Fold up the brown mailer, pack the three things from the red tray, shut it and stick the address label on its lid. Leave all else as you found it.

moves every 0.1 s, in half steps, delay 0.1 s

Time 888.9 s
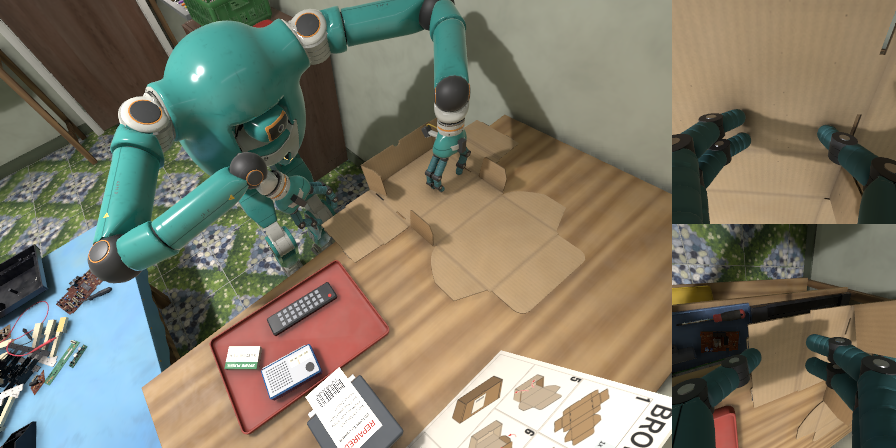C555 R467666371549586516566452558040t500471646i512528647m488527646e374627325 L549673398507599488580502560062t500539645i512458647m488462647e548605479

R526544519 Li500492501
R530504521 Li500493501
R521458512 Li500494501
R511432505
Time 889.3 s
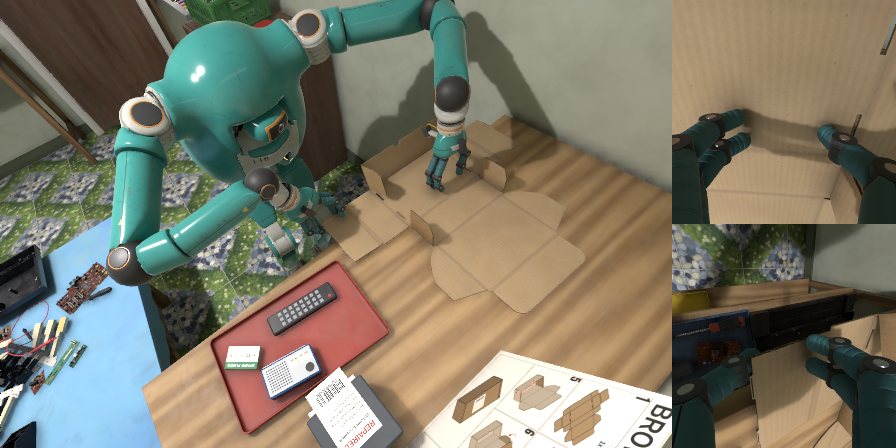C555 R471673374548586516566452557040t500470646i512528647m488527646e379631327 L549673398507599488580502560062t500539645i512458647m488462647e548605479

R513432506t500501499m500501500 Li500495501
R517440508t500502499 Li500496501
R517444510
R521446514 Li500497501
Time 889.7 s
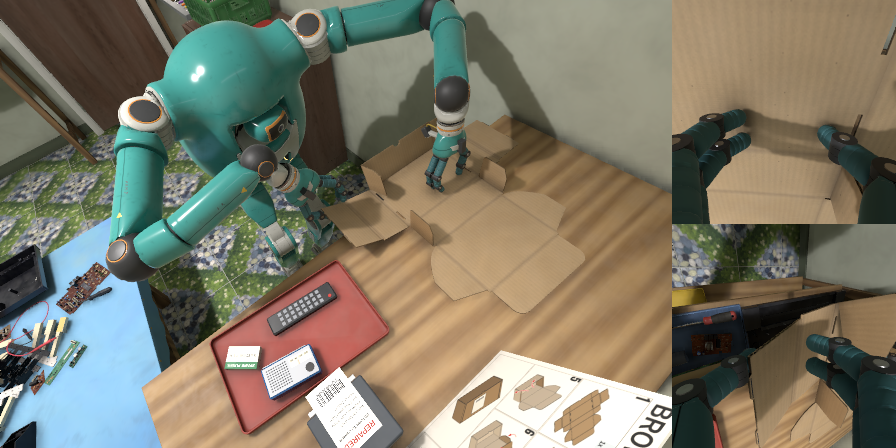C555 R474658376548586516566452557040t500471645i512528647m488528646e386622325 L549673398507599488580502560062t500539645i512458647m488462647e548605479

R530448519
R536450522 Li500498501
R538450524 Li500498501
R539454527 Li500499501
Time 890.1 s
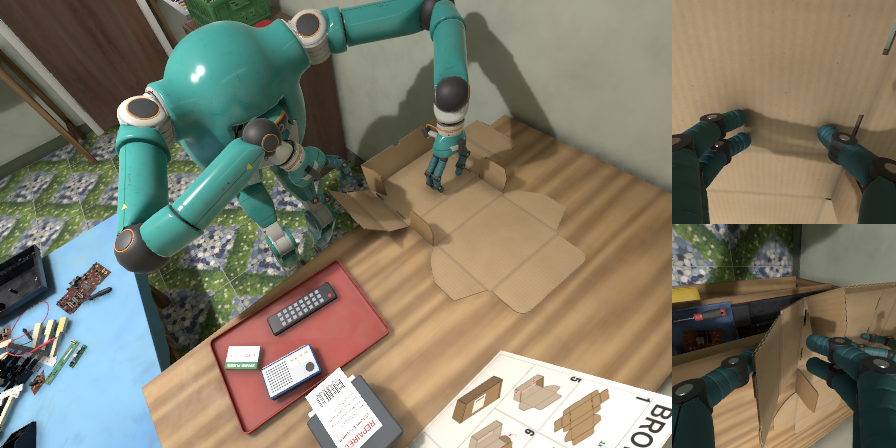C555 R479647380548586516566452558040t500471645i512528647m488528646e394618326 L549673398507599488580502560061t500539645i512459647m488462647e548605479

R541462527
R543470529 Li500500501
R543472529
R523480515t500502500 Lt500499500i500500501
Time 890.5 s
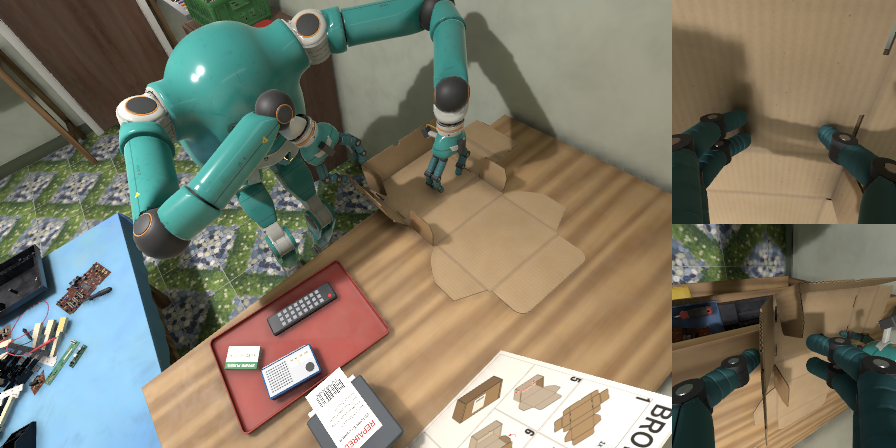C555 R488639386548586516566452557040t500471645i512528647m488528646e406612330 L549673398507599488580502560062t500540645i512459646m488462647e548605479

R483500486 Li500501501
R457500467e446498476
R456474465 Li500502501
R468464476 Li500502501
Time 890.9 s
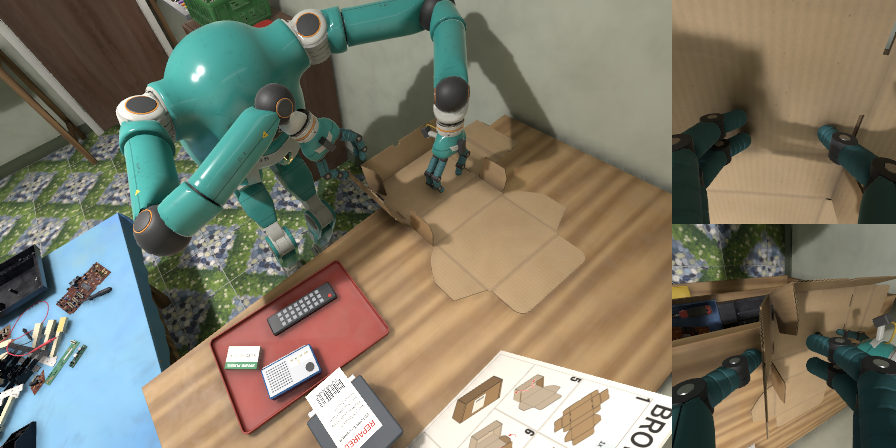C555 R485635383549586516566452557039t500472645i512528647m488528646e402609328 L549673398507599488580502560061t500539645i512460646m488462647e548605479

R487480490t500500501 Li500502501
Rt500499500
R502500498 Li500503501
hold
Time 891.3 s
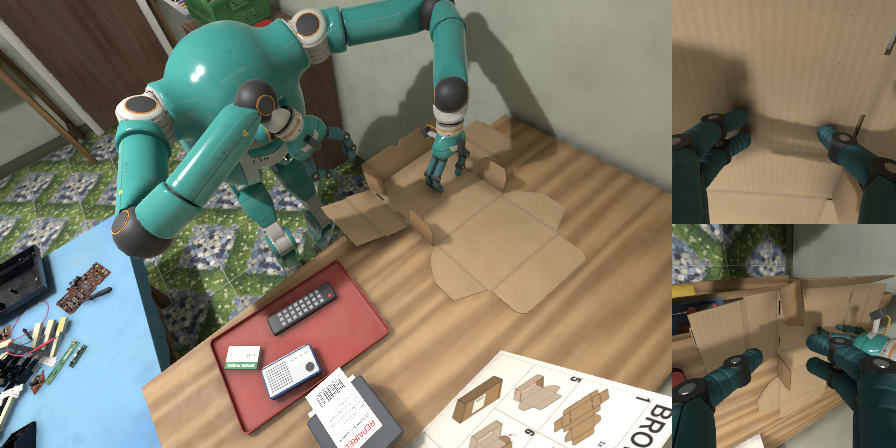C555 R482631381548586516566452558039t500472646i512528647m488528646e400608327 L549673398507599488580502560061t500539645i512460646m488462647e548605479

hold
Li500504501
R504502498
hold
Li500505501
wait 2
R554502504491506509500t500492500i500508500m500508500 L499470512502502498500t500509500i500496502m500492500
